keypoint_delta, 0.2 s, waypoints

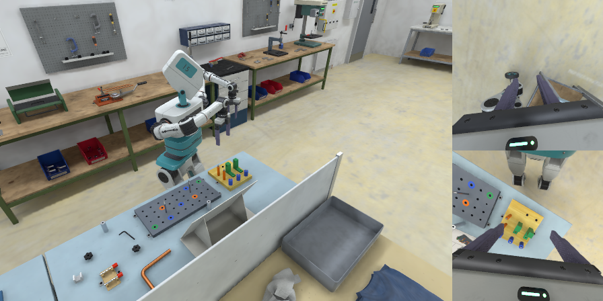R -34 880 1450, 0 100 0, 47 0 88, 128. L 37 964 1946, 0 100 0, 95 0 -31, 50. Base. Camera 1147, -1 56 83, 100 2 0

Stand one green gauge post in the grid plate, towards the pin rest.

R500500499500499500500500500 L499500501501500500501501500 B500500455
